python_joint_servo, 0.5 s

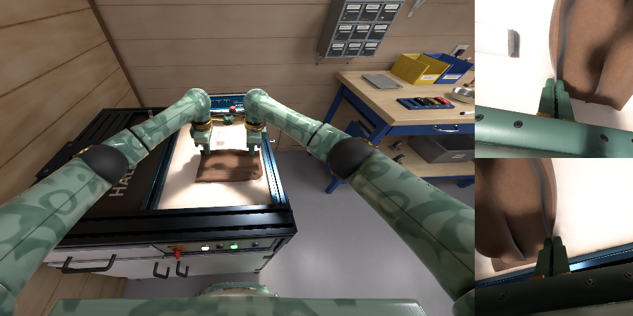R joints 76 5 -68 55 101 -114 -5, 576 -55 929, -1 1 -100, 100 -3 -1, 2. L joints 73 14 -63 62 100 -119 -10, 579 120 929, -1 0 -100, -100 2 1, 2. Torso joints 353. Base. Head 0 49. Camera 139 0 1387, 66 0 -75, 0 -100 0
right.servo_j([1.322, 0.090, -1.195, 0.960, 1.755, -1.996, -0.094])
right.gripper.move(0.002)
left.servo_j([1.265, 0.240, -1.103, 1.085, 1.753, -2.078, -0.170])
left.gripper.move(0.002)
torso.move(0.353)
base.move(0.000, 0.000, 0.000)
head.move(0.000, 0.850)

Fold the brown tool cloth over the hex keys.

right.servo_j([1.327, 0.196, -1.219, 1.241, 1.776, -2.040, 0.092])
right.gripper.move(0.005)
left.servo_j([1.261, 0.343, -1.118, 1.341, 1.773, -2.106, -0.019])
left.gripper.move(0.000)
head.move(0.002, 0.851)
